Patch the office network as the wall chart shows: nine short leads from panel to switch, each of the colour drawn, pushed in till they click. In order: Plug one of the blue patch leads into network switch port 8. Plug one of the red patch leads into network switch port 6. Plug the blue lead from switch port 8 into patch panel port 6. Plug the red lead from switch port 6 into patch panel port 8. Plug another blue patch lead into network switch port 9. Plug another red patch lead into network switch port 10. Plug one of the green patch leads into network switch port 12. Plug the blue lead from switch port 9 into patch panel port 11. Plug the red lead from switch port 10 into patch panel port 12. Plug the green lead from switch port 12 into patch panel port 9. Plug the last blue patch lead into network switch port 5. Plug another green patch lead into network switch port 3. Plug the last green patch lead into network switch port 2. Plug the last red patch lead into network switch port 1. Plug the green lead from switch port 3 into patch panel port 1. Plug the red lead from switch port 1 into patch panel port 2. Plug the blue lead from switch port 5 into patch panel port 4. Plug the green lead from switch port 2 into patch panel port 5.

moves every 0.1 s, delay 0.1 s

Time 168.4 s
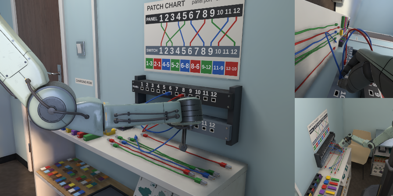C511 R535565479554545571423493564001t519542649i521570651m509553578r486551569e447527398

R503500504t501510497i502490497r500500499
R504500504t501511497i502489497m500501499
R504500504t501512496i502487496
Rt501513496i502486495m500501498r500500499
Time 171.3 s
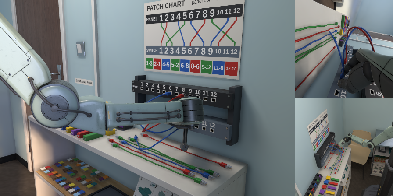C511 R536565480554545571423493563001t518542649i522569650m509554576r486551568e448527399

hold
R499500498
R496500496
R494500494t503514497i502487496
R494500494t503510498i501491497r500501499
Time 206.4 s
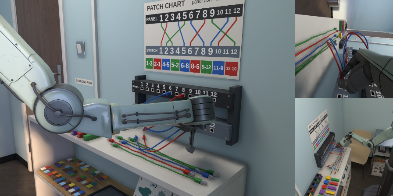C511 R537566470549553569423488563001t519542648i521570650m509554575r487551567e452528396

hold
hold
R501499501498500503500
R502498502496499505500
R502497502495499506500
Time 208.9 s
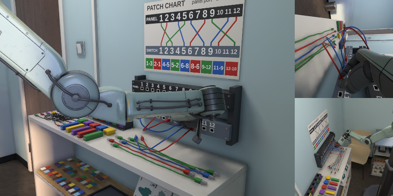C511 R541566474542563565423486563001t519541648i522569649m509554575r487551567e460521399

hold
hold
hold
hold
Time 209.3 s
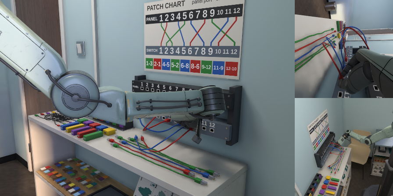C511 R541566474542563565423486563001t519541648i522569649m509554575r487551567e460521399

R499500500
R496500497
R495500495
R494500494
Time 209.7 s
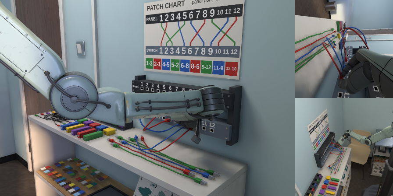C511 R540566473542563565423486563001t518542648i522569650m509554575r487551567e458523398

hold
hold
R500499500
hold
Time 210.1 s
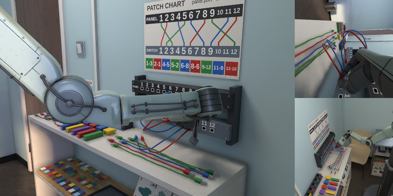C511 R538566472542563566423486563001t518542648i522570650m509554575r487551567e457524398

hold
hold
hold
hold
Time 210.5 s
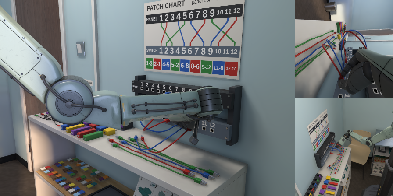C511 R538566472542563566423486563001t518542648i522570650m509554575r487551567e457524398

hold
hold
hold
hold
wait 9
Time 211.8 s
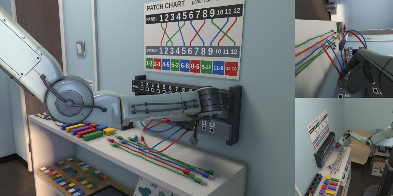C511 R538566472542563566423486563001t518542648i522570650m509554575r487551567e457524398

R501500500499504501500
R502500501498509502500
R501500502497510503500
R500500502497509503500
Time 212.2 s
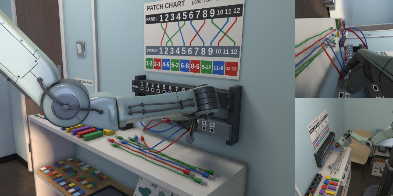C511 R539566472546566559431486571001t518542648i522570650m509554575r487551567e453527398

R501499502499506501500
R500501500
hold
hold
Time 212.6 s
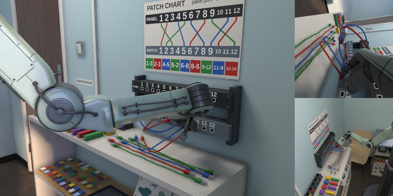C511 R539566472549567556435486574001t518542648i522570650m509554575r487551567e451528398

R500499500
hold
hold
hold
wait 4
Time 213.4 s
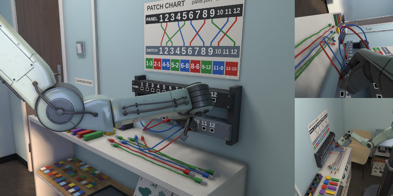C511 R539566472549567556435486574001t518542648i522570650m509554575r487551567e451528398

hold
hold
hold
hold
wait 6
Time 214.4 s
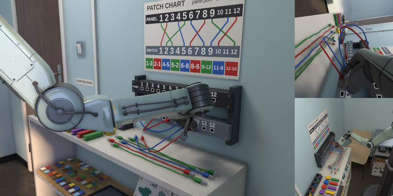C511 R539566472549567556435486574001t518542648i522570650m509554575r487551567e451528398

hold
hold
hold
hold
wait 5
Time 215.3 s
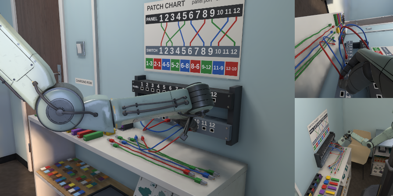C511 R539566472549567556435486574001t518542648i522570650m509554575r487551567e451528398

hold
hold
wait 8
R500500502499499503500
R501500503498498506500
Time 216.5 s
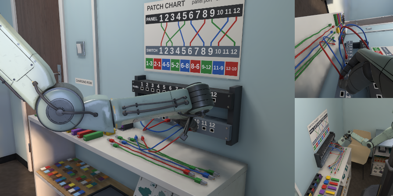C511 R539566472547568556434485574001t518542648i522570650m509554575r487551567e452528398

R502499504
R503500503
R502500502
R502499502
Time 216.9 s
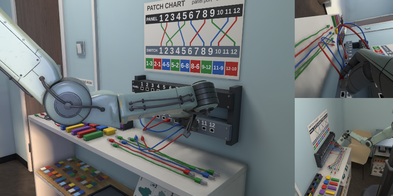C511 R540566473544570556434483573001t518542648i522570650m509554575r487551567e455525399

R503500503
R504500504
hold
hold
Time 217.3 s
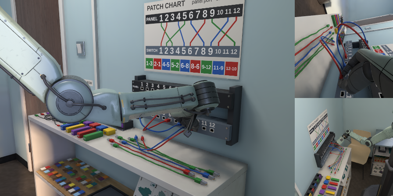C511 R541566474544571556434483573001t518542648i522569649m509554575r487551567e456524400

hold
hold
hold
hold
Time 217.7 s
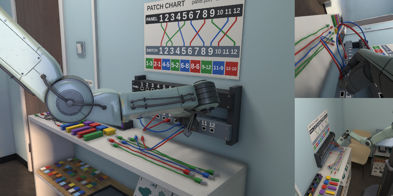C511 R541566474544571556434483573001t518542648i522569649m509554575r487551567e456524400

hold
hold
hold
hold
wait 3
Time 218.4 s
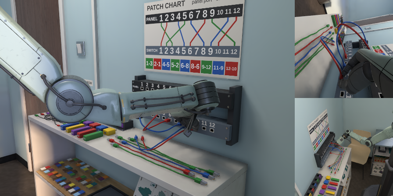C511 R541566474544571556434483573001t518541648i522569649m509554575r487551567e456524400

hold
hold
hold
hold
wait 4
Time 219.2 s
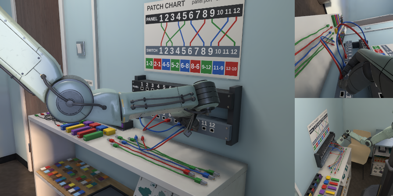C511 R541566474544571556434483573001t518541648i522569649m509554575r487551567e456524400

Rt503512497
hold
hold
hold
